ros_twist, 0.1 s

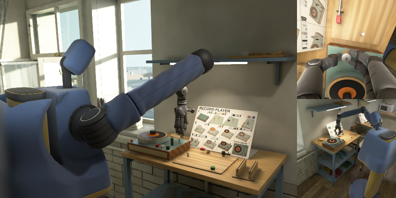R 806 28 142, 0 -1 -100, -94 -34 0, 16, tips 0 -24 176, 15 16 178, -15 14 178. Base. Camera -401 -1168 623, 61 78 -15, 78 -62 -3

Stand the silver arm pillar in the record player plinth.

twist: {linear: {x: 0.011, y: 0.158, z: -0.035}, angular: {x: 0.00, y: 0.00, z: 0.00}}
gripper: {position: 0.001}
thumb: {thumb_x: 0.000, thumb_y: 0.000, thumb_z: 0.000}
index: {index_x: 0.000, index_y: 0.000, index_z: 0.000}
middle: {middle_x: 0.000, middle_y: 0.000, middle_z: 0.000}
cmd_vel: {linear: {x: 0.000, y: 0.000}, angular: {z: 0.00}}
